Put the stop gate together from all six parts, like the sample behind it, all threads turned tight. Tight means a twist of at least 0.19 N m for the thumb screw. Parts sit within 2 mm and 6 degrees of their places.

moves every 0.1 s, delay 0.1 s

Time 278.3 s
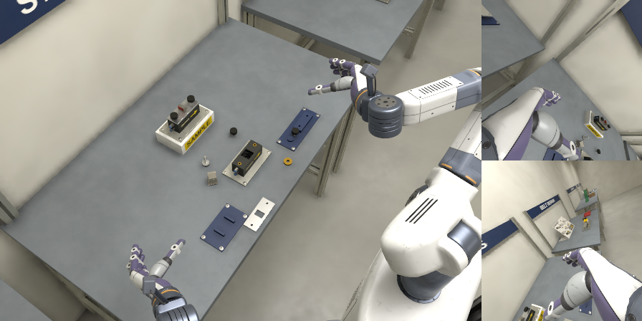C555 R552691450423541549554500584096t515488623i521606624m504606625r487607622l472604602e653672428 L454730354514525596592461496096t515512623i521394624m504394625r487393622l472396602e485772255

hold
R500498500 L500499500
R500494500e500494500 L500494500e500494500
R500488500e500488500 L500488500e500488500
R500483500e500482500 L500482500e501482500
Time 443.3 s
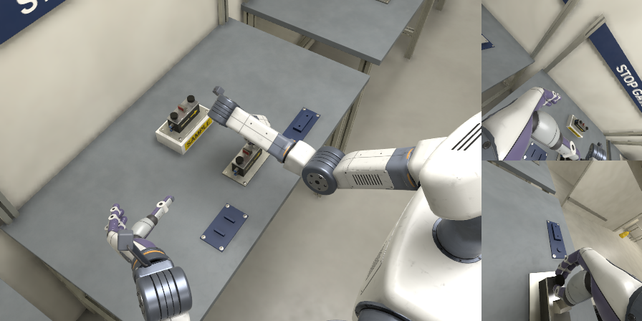C555 R511773466499600501594500534016t514530624i524561625m506562625r490543556l478542551e554730407 L454683354514525596592461496096t515512623i521394624m504394625r487393622l472396602e485725255

Rt504518494i498492497m500494497
Rt503514496i499494497m500496498
R501500500500500500500t503516495i499492497m500494498
Rt503520494i498490497m500493497
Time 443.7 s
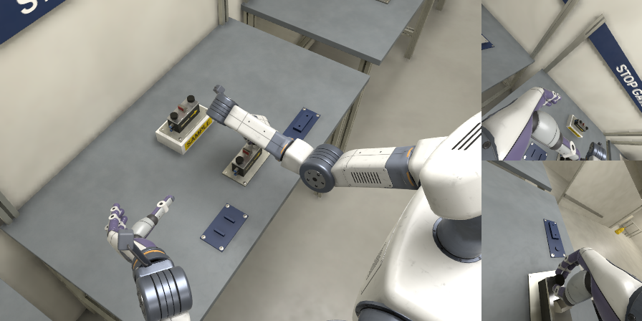C555 R511773465500600500595500532017t515530624i524562625m506562624r490543556l478542551e553728407 L454683354514525596592461496096t515512623i521394624m504394625r487393622l472396602e485725255

Rt504525491i498487496m499490496
R501500500500499500500t502513496i499494498m500495498
R501500500500498500500t500499500i500500499m500501500
R501499500500491500500t500498500i500503500m500503500
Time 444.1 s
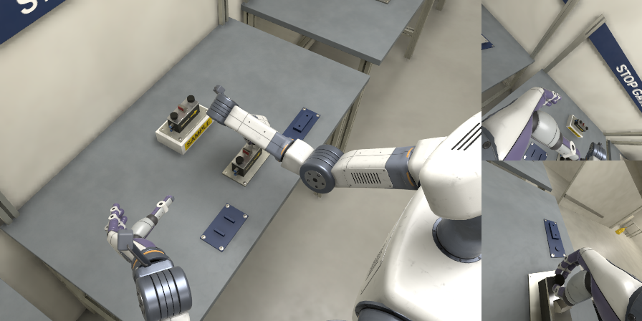C555 R511773465500600500595500532017t515530624i524562625m506562624r490543556l478542551e553728407 L454683354514525596592461496096t515512623i521394624m504394625r487393622l472396602e485725255

R500498500500482500500t500496500i500504500m500504500e515516498
R500498500500469500500t500498500
R500499500499455500500m500502500
R500499500499446500500i500501500
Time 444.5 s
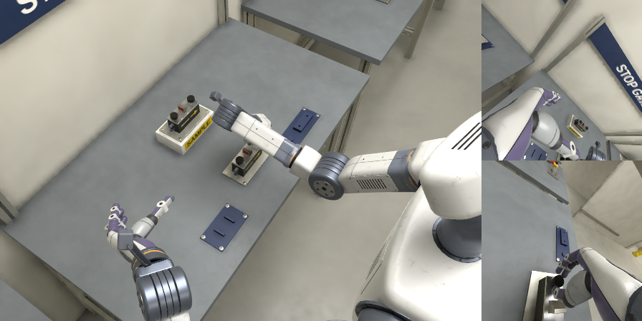C555 R511772466500600500579500562025t515526624i524566625m506566625r490543556l478542551e559734405 L454683354514525596592461496096t515512623i521394624m504394625r487393622l472396602e485725255

R501499500500443500500i500501500m500502500r500499502l500499501
R501500500501443500500i500502500r500498506l501498505e558523514
R500500500500443500500r500499504l500499504
R500500500499443500500r500497504l501499506e556506525
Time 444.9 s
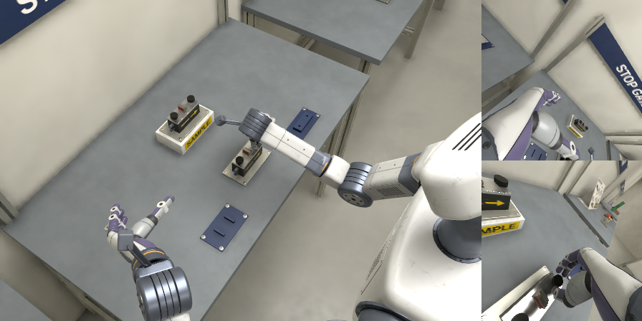C555 R511772465501600501509499600027t515526624i524567625m506567625r490541560l478540554e580747407 L454683354515525596592461496096t515512623i521394624m504394625r487393622l472396602e485725255

R500500500499442501500r500498504
R500500500499443501500m500501500l501499504
R499499501499443501500l500500502
R499499502499443502500m500500501r500500502
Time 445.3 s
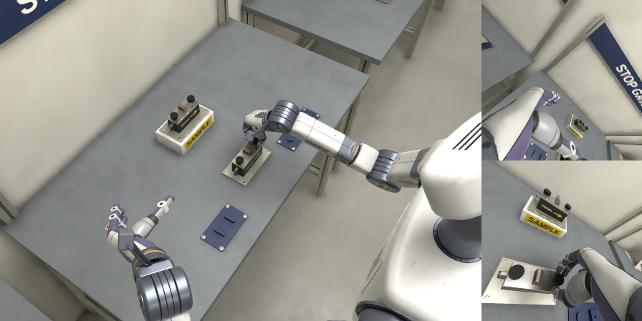C555 R511773465502600500432501573027t515526624i524568625m506568625r490539564l479539559e601747418 L454683354514525596592461496096t515512623i521394624m504394625r487393622l472396602e485725255

R500499502499444502500r500501501
R500499503499444501500r500501501
R500499503499443501500r500501501
R499499502498443501500e472476521
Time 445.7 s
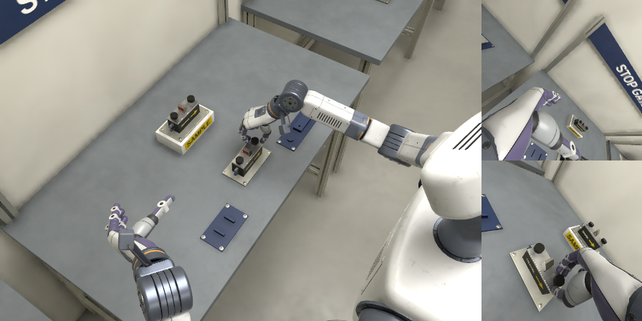C555 R511773465501600501400501500027t515526624i524568625m506568625r490540565l478539559e609737432 L454683354514525596592461496096t515512623i521394624m504394625r487393622l472396602e485725255

R499499502498443500500
R498499501498449500500
R499500501499461501500
R500500500499475501500
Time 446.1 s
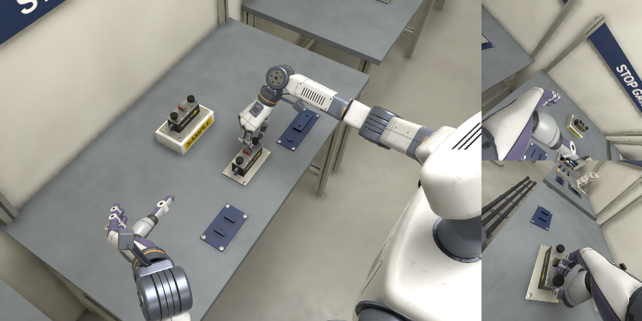C555 R511773465500600501428501431027t515526624i524568625m506568625r490540566l478539559e595727439 L454683354514525596592461496096t515512623i521394624m504394625r487393622l472396602e485725255

hold
hold
R500500500500500499500
hold
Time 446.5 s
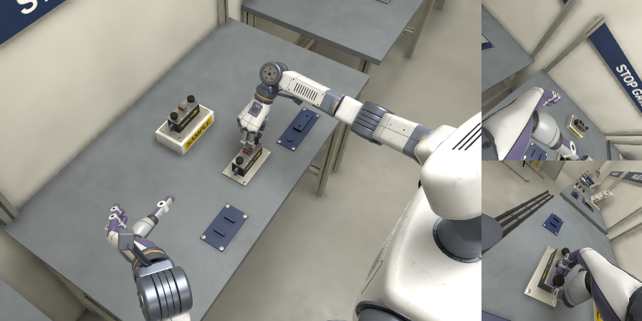C555 R511773465500600500439500421027t515526624i524568625m506568625r490540566l478539559e589723440 L454683354514525596592461496096t515512623i521394624m504394625r487393622l472396602e485725255

hold
hold
hold
R500500500500503500500t500504501i500497501m500495500
R500500500500508500500
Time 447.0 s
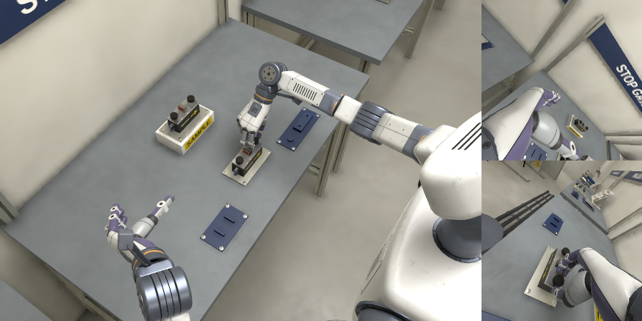C555 R511773465500600500439500421027t515526624i524568625m506568625r490540566l478539559e588723440 L454683354514525596592461496096t515512623i521394624m504394625r487393622l472396602e485725255

R500500501500519500500t500505500i500496500m500494500
R500500501500530500500t501504499i499498499m500499499
R501500500500542500500t501514496i499494498m500495497r500500498l500500498
R501500499500551500500t503522492i498491497m500491495r500500497
